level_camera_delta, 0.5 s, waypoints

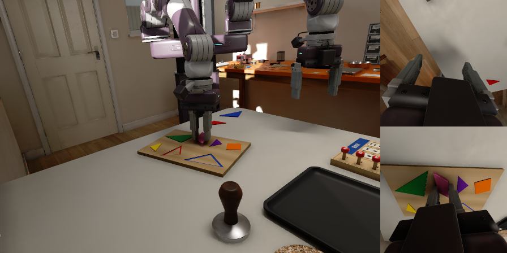R 12 248 587, -3 100 -5, 94 1 -35, 24. L 332 165 639, 0 100 0, -100 0 -7, 94. Camera 277, -3 35 94, 100 8 0

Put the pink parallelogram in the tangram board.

R500503500499499500496 L500500500
